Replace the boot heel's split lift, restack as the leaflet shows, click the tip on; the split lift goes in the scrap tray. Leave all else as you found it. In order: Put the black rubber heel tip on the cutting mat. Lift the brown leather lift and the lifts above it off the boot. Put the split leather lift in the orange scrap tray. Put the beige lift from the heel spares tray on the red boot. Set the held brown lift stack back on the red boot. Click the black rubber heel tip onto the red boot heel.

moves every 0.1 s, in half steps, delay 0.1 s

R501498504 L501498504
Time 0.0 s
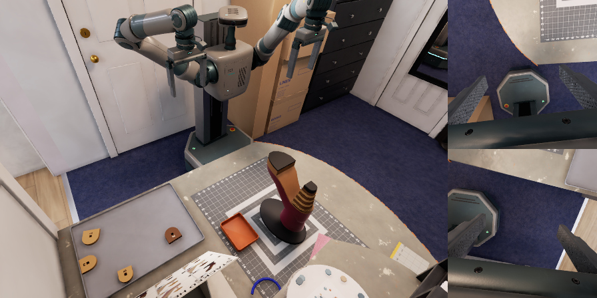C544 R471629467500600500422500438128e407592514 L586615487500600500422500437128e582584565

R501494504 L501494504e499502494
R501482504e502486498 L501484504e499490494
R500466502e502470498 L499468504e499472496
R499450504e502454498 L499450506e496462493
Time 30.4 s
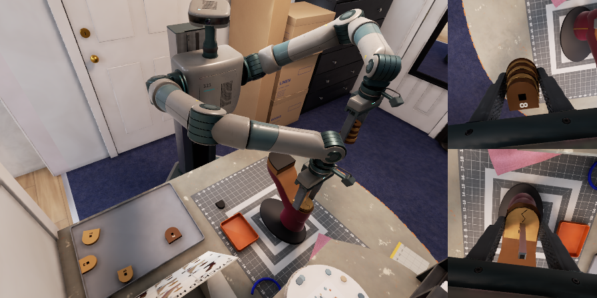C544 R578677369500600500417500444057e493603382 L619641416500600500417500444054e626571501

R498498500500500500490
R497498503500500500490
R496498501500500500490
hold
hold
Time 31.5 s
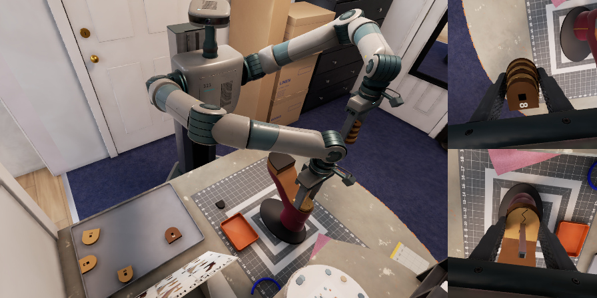C544 R578675369500600501417500444056e493602382 L619641416500600500417500444054e626571501

R496408501
R496394501
R496388501
R494392501
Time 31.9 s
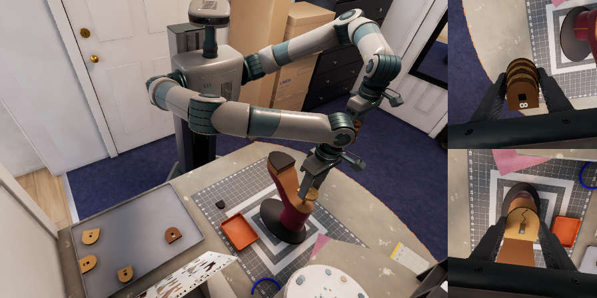C544 R578661369500600501417500444056e494596385 L619641416500600500417500444054e626571501

R488400501498502500500
R465424500498510500500
R438450495500522500500e446462489 L496498501
R404474493500532500500
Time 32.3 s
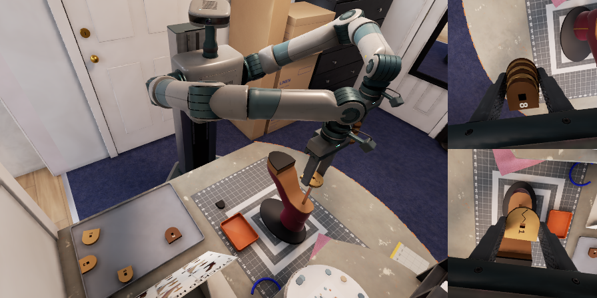C544 R576644369500600500416500446056e493588388 L619641416500600500417500444054e626571501

R383492489502540500500
R379512490502544500500
R386530492502546500500
R403556495502546500500
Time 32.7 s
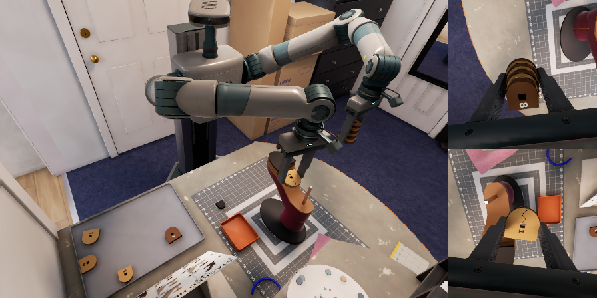C544 R555642366501600500405500469056e474582382 L619641416500600500417500444054e626571501

R417578496500546500500e422520472
R434600496500546502500e441530474
R446614496500544502500e460536476
R452622498502544500500e466544475
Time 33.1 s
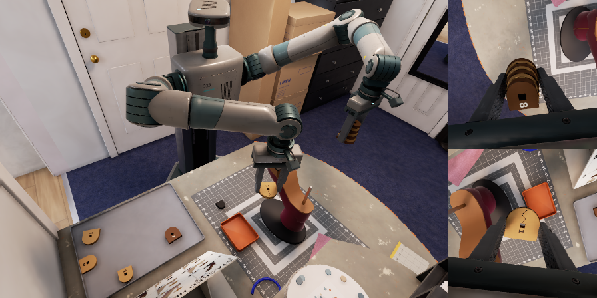C544 R541657365500600500400500498056e457584377 L619641416500600500417500444054e626572501

R454626498500544500500
R454624498500546500500
R456624497500546500500
R456624497500546498500e481554478
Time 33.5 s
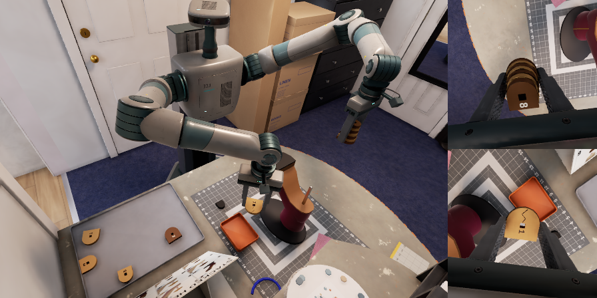C544 R534677365500600500402500522056e451592373 L619641416500600500417500444054e626572501

R459622499500542498500e485552481
R467610499500532498500e494552483
R478598501500522500500e503550485
R488574501500512500500e512542489
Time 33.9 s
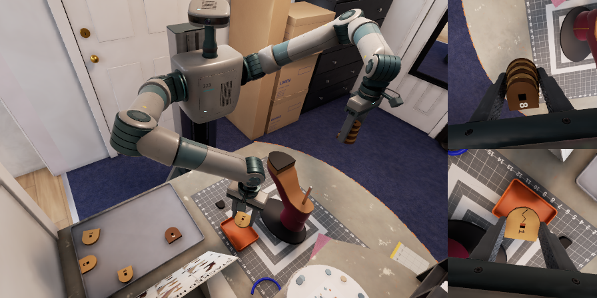C544 R527699364500600500412500547056e447601369 L619641416500600500417500444054e626571501

R494554501
R498528502
R498510502
hold
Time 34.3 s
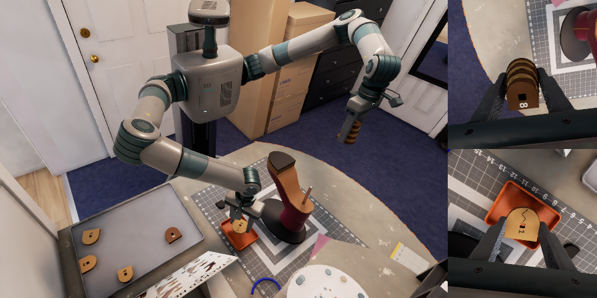C544 R526711364500600500414500551056e449607367 L619641416500600500417500444054e626572501

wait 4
R500498502
hold
hold
R500498502
hold
hold
R500512502
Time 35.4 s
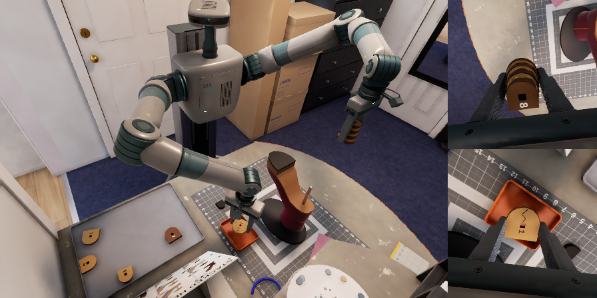C544 R526711364500600500414500551056e449607367 L619641416500600500417500444054e626572501

R503528503
R503546503
R502552502
R500548500
